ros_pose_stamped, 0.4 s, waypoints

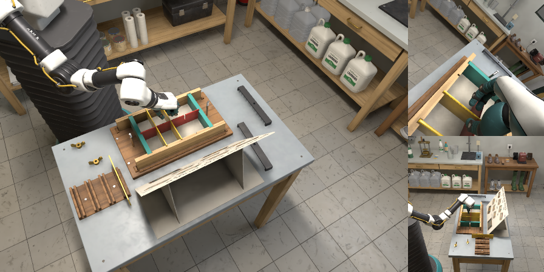R 587 -224 97, 3 1 -100, 64 77 2, 20, tips 15 29 124, 24 65 125, 6 64 125, -10 40 66, -21 39 59. Base. Camera 877 -853 970, -12 55 -83, 96 27 4
pose: {position: {x: 0.5871, y: -0.2239, z: 0.0973}, orientation: {x: 0.340, y: 0.940, z: 0.007, w: 0.011}}
gripper: {position: 0.0203}
thumb: {thumb_x: 0.0148, thumb_y: 0.0291, thumb_z: 0.1244}
index: {index_x: 0.0239, index_y: 0.0646, index_z: 0.1253}
middle: {middle_x: 0.0061, middle_y: 0.0644, middle_z: 0.1251}
ring: {ring_x: -0.0099, ring_y: 0.0404, ring_z: 0.0657}
little: {little_x: -0.0211, little_y: 0.0387, little_z: 0.0592}
base: {forward: 0.0000, left: 0.0000, turn_left: 0.000}

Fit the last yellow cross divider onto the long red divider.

pose: {position: {x: 0.5566, y: -0.3068, z: 0.1157}, orientation: {x: 0.379, y: 0.926, z: 0.001, w: 0.002}}
gripper: {position: 0.0202}
thumb: {thumb_x: 0.0147, thumb_y: 0.0292, thumb_z: 0.1244}
index: {index_x: 0.0240, index_y: 0.0646, index_z: 0.1252}
middle: {middle_x: 0.0061, middle_y: 0.0650, middle_z: 0.1252}
ring: {ring_x: -0.0099, ring_y: 0.0402, ring_z: 0.0663}
little: {little_x: -0.0207, little_y: 0.0388, little_z: 0.0593}
